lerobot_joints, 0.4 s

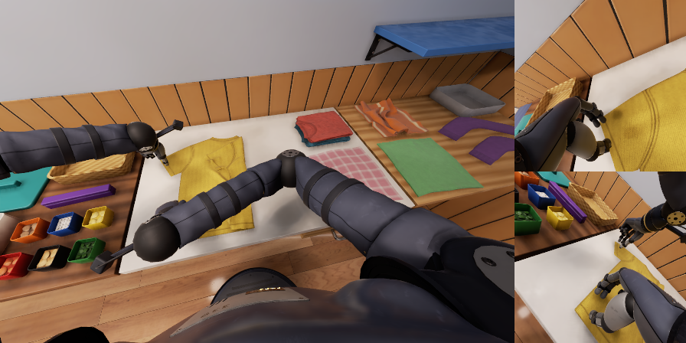R joints 65 -10 -94 108 29 -102 92, 332 179 835, 0 0 -100, 95 31 0, 29, tips 15 25 125, 23 69 125, 7 68 125, -10 40 67, -21 39 60. L joints 99 41 -120 98 53 -66 99, 611 250 838, 0 0 -100, -88 -47 0, 28, tips 15 -25 125, 24 -68 125, 6 -68 125, -10 -40 66, -21 -39 59. Torso joints 630. Base. Head -11 53. Camera 123 -14 1333, 59 -12 -80, -20 -98 0
{"right_j1.pos": 65.1, "right_j2.pos": -9.7, "right_j3.pos": -93.6, "right_j4.pos": 108.3, "right_j5.pos": 29.5, "right_j6.pos": -102.1, "right_j7.pos": 92.1, "right_grip.pos": 30, "right_thumb_x.pos": 14.7, "right_thumb_y.pos": 24.9, "right_thumb_z.pos": 124.6, "right_index_x.pos": 23.3, "right_index_y.pos": 68.7, "right_index_z.pos": 125.2, "right_middle_x.pos": 6.6, "right_middle_y.pos": 68.4, "right_middle_z.pos": 125.4, "right_ring_x.pos": -10.0, "right_ring_y.pos": 40.2, "right_ring_z.pos": 66.6, "right_little_x.pos": -21.3, "right_little_y.pos": 39.1, "right_little_z.pos": 60.2, "left_j1.pos": 98.6, "left_j2.pos": 41.3, "left_j3.pos": -119.5, "left_j4.pos": 97.6, "left_j5.pos": 52.7, "left_j6.pos": -65.9, "left_j7.pos": 99.3, "left_grip.pos": 29, "left_thumb_x.pos": 15.2, "left_thumb_y.pos": -25.1, "left_thumb_z.pos": 124.6, "left_index_x.pos": 23.8, "left_index_y.pos": -68.3, "left_index_z.pos": 125.4, "left_middle_x.pos": 6.3, "left_middle_y.pos": -67.9, "left_middle_z.pos": 125.0, "left_ring_x.pos": -9.6, "left_ring_y.pos": -39.9, "left_ring_z.pos": 65.9, "left_little_x.pos": -21.4, "left_little_y.pos": -39.1, "left_little_z.pos": 59.4, "t1.pos": 629.8, "forward.pos": 0.0, "left.pos": 0.0, "turn_left.pos": 0.0, "pan.pos": -11.4, "tilt.pos": 53.3}

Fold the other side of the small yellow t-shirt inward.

{"right_j1.pos": 63.9, "right_j2.pos": -9.7, "right_j3.pos": -95.1, "right_j4.pos": 107.2, "right_j5.pos": 28.2, "right_j6.pos": -101.1, "right_j7.pos": 92.6, "right_grip.pos": 30, "right_thumb_x.pos": 14.6, "right_thumb_y.pos": 25.3, "right_thumb_z.pos": 124.2, "right_index_x.pos": 23.3, "right_index_y.pos": 68.7, "right_index_z.pos": 125.1, "right_middle_x.pos": 6.6, "right_middle_y.pos": 68.4, "right_middle_z.pos": 125.9, "right_ring_x.pos": -10.0, "right_ring_y.pos": 40.2, "right_ring_z.pos": 66.6, "right_little_x.pos": -21.0, "right_little_y.pos": 39.2, "right_little_z.pos": 60.2, "left_j1.pos": 96.7, "left_j2.pos": 40.9, "left_j3.pos": -119.7, "left_j4.pos": 96.7, "left_j5.pos": 51.0, "left_j6.pos": -65.1, "left_j7.pos": 100.4, "left_grip.pos": 29, "left_thumb_x.pos": 15.3, "left_thumb_y.pos": -25.0, "left_thumb_z.pos": 124.6, "left_index_x.pos": 23.7, "left_index_y.pos": -68.3, "left_index_z.pos": 125.7, "left_middle_x.pos": 6.4, "left_middle_y.pos": -68.2, "left_middle_z.pos": 125.4, "left_ring_x.pos": -9.6, "left_ring_y.pos": -40.0, "left_ring_z.pos": 66.3, "left_little_x.pos": -21.1, "left_little_y.pos": -39.1, "left_little_z.pos": 59.9, "t1.pos": 629.9, "forward.pos": 0.0, "left.pos": 0.0, "turn_left.pos": 0.0, "pan.pos": -11.4, "tilt.pos": 53.3}
